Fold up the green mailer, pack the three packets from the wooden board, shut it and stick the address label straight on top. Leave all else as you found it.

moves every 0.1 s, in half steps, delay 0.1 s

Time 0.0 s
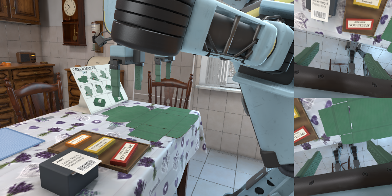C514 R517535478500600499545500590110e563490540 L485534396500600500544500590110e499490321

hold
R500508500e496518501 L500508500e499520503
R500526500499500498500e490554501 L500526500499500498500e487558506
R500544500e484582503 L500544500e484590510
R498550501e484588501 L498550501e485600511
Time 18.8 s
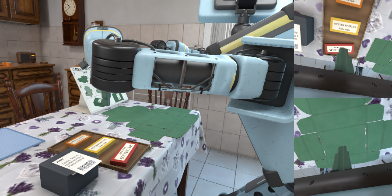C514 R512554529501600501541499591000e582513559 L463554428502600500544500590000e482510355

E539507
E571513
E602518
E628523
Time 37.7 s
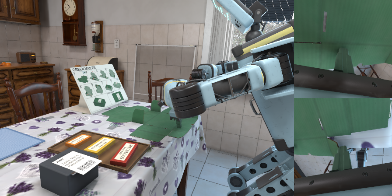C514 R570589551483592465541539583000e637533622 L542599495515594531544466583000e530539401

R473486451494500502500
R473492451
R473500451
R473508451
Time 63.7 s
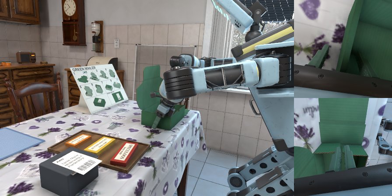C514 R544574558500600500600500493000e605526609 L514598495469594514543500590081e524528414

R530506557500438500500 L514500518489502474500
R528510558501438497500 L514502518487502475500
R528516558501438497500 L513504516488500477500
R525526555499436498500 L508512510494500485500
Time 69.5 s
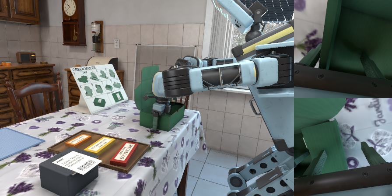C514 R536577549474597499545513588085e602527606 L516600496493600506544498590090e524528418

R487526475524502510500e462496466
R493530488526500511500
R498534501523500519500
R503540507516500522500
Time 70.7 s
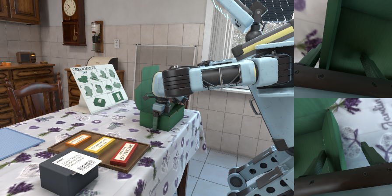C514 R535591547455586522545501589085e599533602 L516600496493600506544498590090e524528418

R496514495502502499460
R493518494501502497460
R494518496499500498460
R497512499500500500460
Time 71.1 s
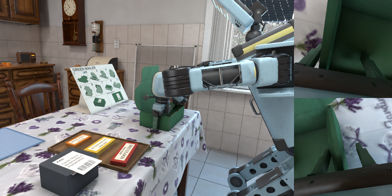C514 R534594545455587522545500589047e597534600 L516600496493600506544498590090e524528418

R502508506501502497467
hold
R501506508
R500506504506500498500
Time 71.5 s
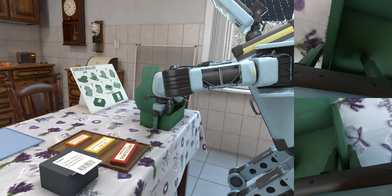C514 R534594545455587521545502589022e598534600 L516600496493600506544498590090e524528418

R500506504
R498506501
hold
hold
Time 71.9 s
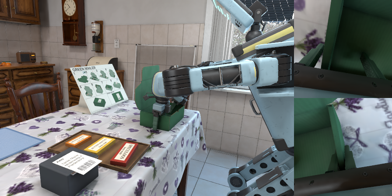C514 R535594546455586523545500589010e598534600 L516600496493600506544498590090e524528418

R499504503501500497497
R502506506501500497497
R502512506
R500520506
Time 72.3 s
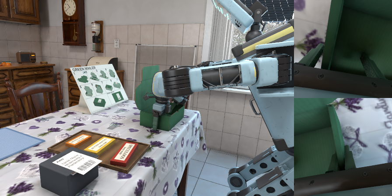C514 R535594546455586523545500589009e598534601 L516600496493600506544498590090e524528418

R500528506
R502534506
R503536507501500497497
R503536507
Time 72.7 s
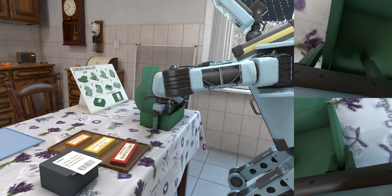C514 R535595546456587522545500589010e598535601 L516600496492600506544498590090e524528418

R502538510
R502542510
hold
hold
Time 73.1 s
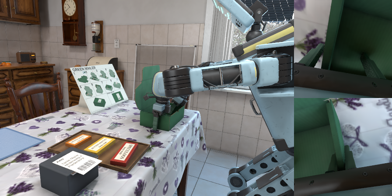C514 R535596546456587522545500589010e598535600 L516600496492600506543498590090e524528418

R503522512503500501540 L499508498
R503508512503500501540 L499498498496500500500
R502504510503500503540 L500458496
R499496509502498506540 L500416494496494502500
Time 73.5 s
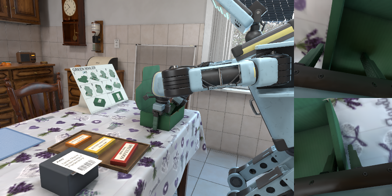C514 R535596547457588523546499589039e598535601 L516597496493600505543499590090e524526418

R500462506502498504536 L500408489498478501500
R502422504 L499424483498462496500e498458486
R507402506501502502500 L499436472500456496500e501464476
R517406515500504500500 L504444462500454496500e504472464
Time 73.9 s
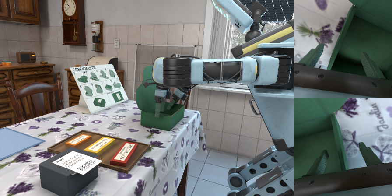C514 R536582548456587523546500589075e599528603 L516579492493600502520499598090e523517414

R535426533494514496500 L507458449500452496500e509480453
R552448552488524492500 L510470442500452496500
R560470566487528490500 L513476438500454496500
R562484576486530488500 L514478436500454494500
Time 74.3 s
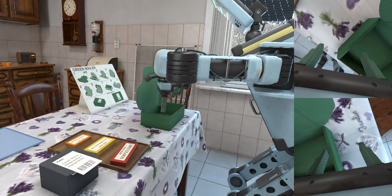C514 R546569559464590523558503581075e609521612 L518571480495600501484498599090e526514403

R560490581486532488500 L516480435500454494500
R559494579485532489500 L519480436500454496500
R559494579485530491500 L519482436500454496500
R560494581487530490500 L518484438500456496500
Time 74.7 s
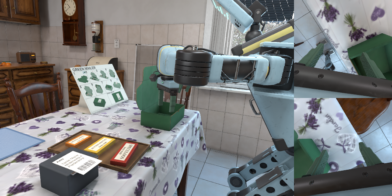C514 R559567576476595519576507565075e628520621 L522566466499600501451499587090e531513389

R559496579486530488500 L511490463498472496500
R557496580486532488500 L504496488
R558496582486532488500
R557496580486530488500
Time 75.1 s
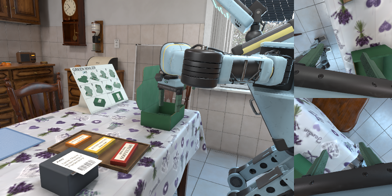C514 R572566594487598513589506544075e647519625 L523565461500600500440500580090e534513385

R556496578486530488500
R557494580486530488500 L500502500
R557496580485530491500
R552496574487528490500
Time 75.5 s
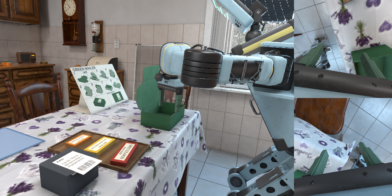C514 R583565610496600505597502525075e659518625 L523565461500600500441500580090e533513385

R532498545492518492500
R511500515
hold
hold
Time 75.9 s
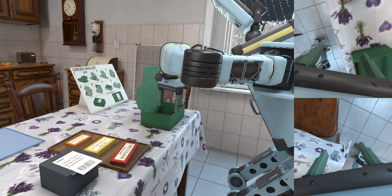C514 R589565618501600500599499515075e666517625 L523565461500600500441500580090e533513385

hold
hold
R500498500
R504498498 L502500499
hold
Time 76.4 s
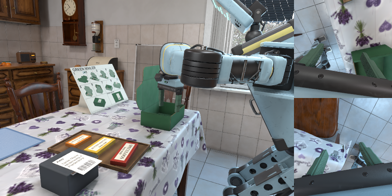C514 R589564618501600500599499515075e666517625 L524565461500600500441500580090e533513385

hold
hold
B502501501
B509504507
B522509516
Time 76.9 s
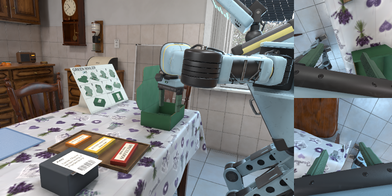C514 R589564618500600500599500515075e664517625 L523565460500600500440500580090e533513384

B535515526
B545520534
B550523538
B550522537
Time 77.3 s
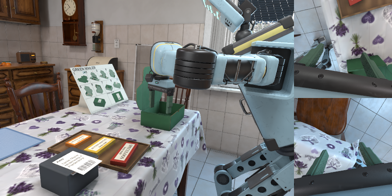C514 R559564612501600500597499523075e630517625 L507565449500600500434500575090e522513373

B544519533
B534515526
B521509516
hold
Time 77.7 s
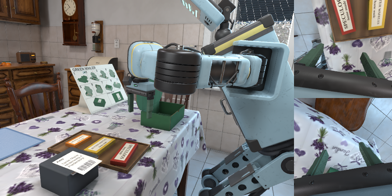C514 R529565603501600500595499532075e604517623 L491565437500600500428500569090e515513364

hold
L495510477500482500487 B500500500
L477530450500462500500
L467542440500454500500
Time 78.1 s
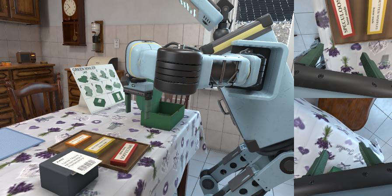C514 R527564602500600500595500533075e600517623 L489566432500600500421500561082e517514359

L474542444500456500500
L482542453500456502500
L483548461500458502500
L487534476500476500500
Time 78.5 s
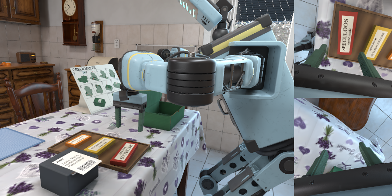C514 R526564602501600500595499533075e600517623 L484576420500600500405500531077e523518353

L494512491500492500500
hold
hold
hold
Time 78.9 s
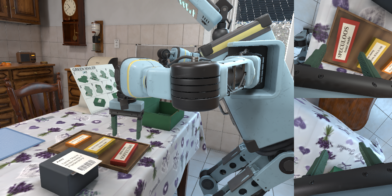C514 R526564602501600500595499533075e600517623 L483579418500600500403500524077e523518353

hold
L497526507500500500503
L496554509
L496566509e490516510
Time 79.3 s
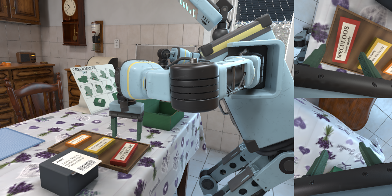C514 R526564601501600500595499533075e600517623 L482585419500600500403500524080e522521354

L497562505
L498548502
L500534502
L500518500
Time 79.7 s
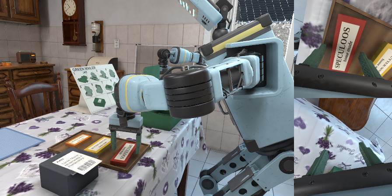C514 R526564601501600500595499533075e600517623 L482596420500600500403500524080e521524356

L500506500
hold
hold
L500500500500500500472
hold
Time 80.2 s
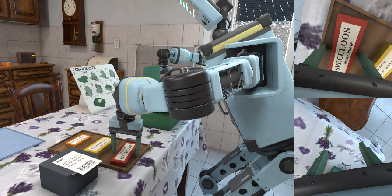C514 R526564601501600500595499533075e600517623 L482597420500600500403500524076e521524356

hold
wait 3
L500500500500500500496
hold
L500494500
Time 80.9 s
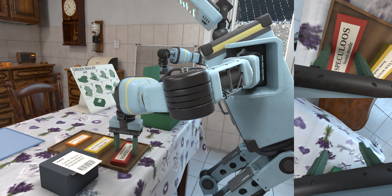C514 R526564601501600500595499533075e600517623 L482597420500600500403500524055e521524356

L500484500
L500456500
L500416500500502500500
L506394509500504500500
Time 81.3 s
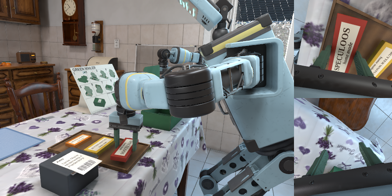C514 R526564601501600500595499533075e600517623 L482587420499600500403499525055e521521354

L516400527500506498500e488464509
L528428555500508498500e472470524
L538462584500510500500
L546484601500510500500
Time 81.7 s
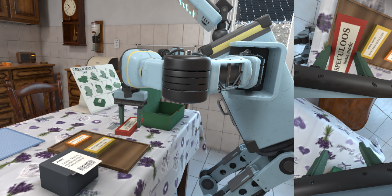C514 R526564601501600500595499533075e600517623 L486571428500600500404500529055e519516357

L551498606500510498500
L554502607500508500500
L552502608500508500500e446496591
L551502606500508500500e451494598
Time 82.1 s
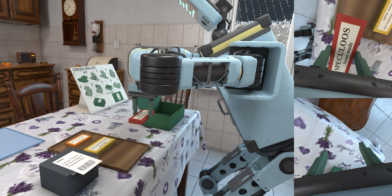C514 R526564601501600500595499533075e600517623 L498570455500600500407500536055e503515378

L551504606500510500500e457498607
L551506606502510500500e466504609
L551504606502508500500e475504612
L551502606500506500500e482502616
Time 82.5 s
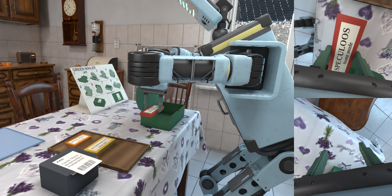C514 R526564601501600500595499533075e600517623 L509571478500600500410500543055e495515402

L551504606e490502619
L551504606e500504616
L551502606e510502614
L549508604e520506612
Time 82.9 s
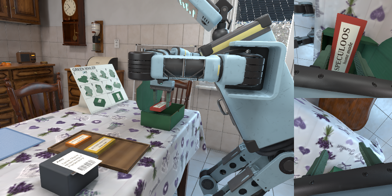C514 R526564601501600500595499533075e600517623 L520572501500600500410500544055e495516429

L544520603e527512607
L533524579
L516514537
hold
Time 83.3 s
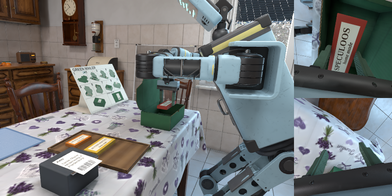C514 R526564602501600500595499533075e600517623 L528576518500600499410500544055e500518445

hold
hold
hold
L498536498
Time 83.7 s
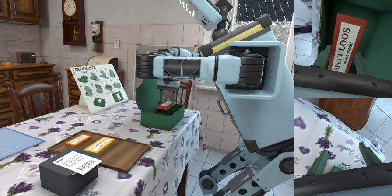C514 R526564601501600500594499533075e600517623 L527576518500600500410500544055e500518446

L496576499500502498500
L496592499
L498584500
L500560500
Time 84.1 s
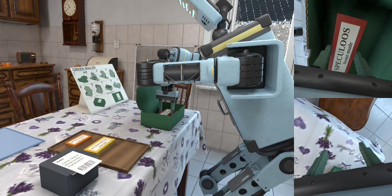C514 R526564601501600500595499533075e600517623 L527594517501600500411501545055e501528446

L500534500
L500514500
hold
hold
